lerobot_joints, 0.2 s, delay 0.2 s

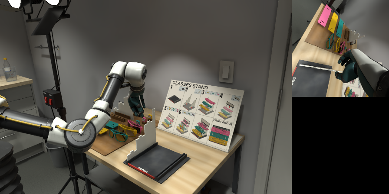R joints 41 55 89 68 -100 -50, 496 -516 202, 8 -28 -96, 65 74 -16, 29, tips 14 25 124, 21 69 125, 4 69 125, -13 70 121, -28 71 109. Torso joints 314. Base. Camera -327 -909 582, 87 38 -31, 38 -92 -5
{"j1.pos": 41.3, "j2.pos": 55.5, "j3.pos": 88.8, "j4.pos": 68.3, "j5.pos": -99.5, "j6.pos": -50.2, "grip.pos": 31, "thumb_x.pos": 14.4, "thumb_y.pos": 24.8, "thumb_z.pos": 124.2, "index_x.pos": 21.2, "index_y.pos": 69.1, "index_z.pos": 125.1, "middle_x.pos": 4.3, "middle_y.pos": 69.4, "middle_z.pos": 125.5, "ring_x.pos": -12.7, "ring_y.pos": 70.1, "ring_z.pos": 121.3, "little_x.pos": -27.8, "little_y.pos": 71.4, "little_z.pos": 109.3, "t1.pos": 314.2, "forward.pos": 0.0, "left.pos": 0.0, "turn_left.pos": 0.0}

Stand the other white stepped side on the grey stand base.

{"j1.pos": 44.6, "j2.pos": 51.5, "j3.pos": 92.3, "j4.pos": 56.7, "j5.pos": -101.5, "j6.pos": -35.3, "grip.pos": 31, "thumb_x.pos": 14.5, "thumb_y.pos": 24.6, "thumb_z.pos": 124.2, "index_x.pos": 21.2, "index_y.pos": 69.2, "index_z.pos": 125.1, "middle_x.pos": 4.3, "middle_y.pos": 69.5, "middle_z.pos": 125.4, "ring_x.pos": -12.0, "ring_y.pos": 70.1, "ring_z.pos": 121.3, "little_x.pos": -27.8, "little_y.pos": 71.6, "little_z.pos": 109.4, "t1.pos": 314.2, "forward.pos": -0.1, "left.pos": 0.0, "turn_left.pos": 0.0}
